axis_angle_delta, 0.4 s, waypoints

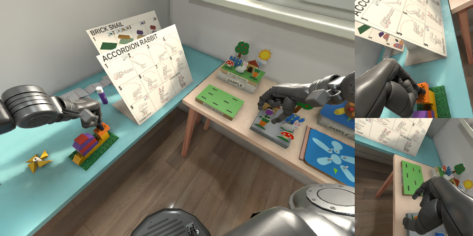R 300 -440 933, 0 1 -100, 100 0 0, 28, tips 15 17 124, 15 76 125, 6 44 74, -10 40 66, -21 39 60. L 524 90 840, 1 0 -100, -84 54 -1, 0, tips 21 -44 80, 17 -48 124, 6 -44 75, -10 -41 66, -22 -39 60. Base. Camera 138 -33 1273, 56 -28 -78, -38 -92 5

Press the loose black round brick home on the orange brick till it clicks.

right position: 0.0 0.0 0.0; rotation: -0.75 0.63 -0.20 0.1; thumb: 0.0 0.0 0.0; index: 0.0 0.1 0.0; middle: 0.0 0.0 0.0; ring: 0.0 0.0 0.0; little: 0.0 0.0 0.0
left position: -0.3 0.1 -1.1; rotation: 0.45 0.88 0.19 0.4; thumb: 0.1 -0.1 0.0; index: 0.0 0.0 0.0; middle: 0.0 0.0 0.0; ring: 0.0 0.0 0.0; little: 0.0 0.0 0.0
base: 0.0 0.0 0.0
